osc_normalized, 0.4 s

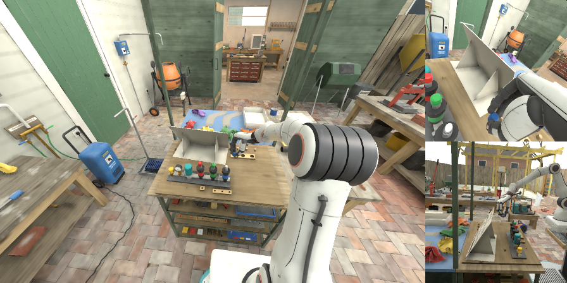R 677 97 197, -5 19 -98, 88 48 5, 13, tips 21 48 176, 34 82 178, 9 84 178, -15 60 80, -31 59 73. Base. Head 6 40. Camera 27 166 822, 76 9 -64, 11 -99 0

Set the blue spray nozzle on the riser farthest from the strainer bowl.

[-0.430, 0.201, 0.107, -0.001, 0.003, 0.077, 1.00, 0.000, 0.000, 0.000, 0.000, 0.000, 0.000, 0.000, 0.000, 0.000, 0.000, 0.000, 0.000, 0.000, 0.000, 0.000, 0.000, 0.000, 0.000, 0.000, 0.000]
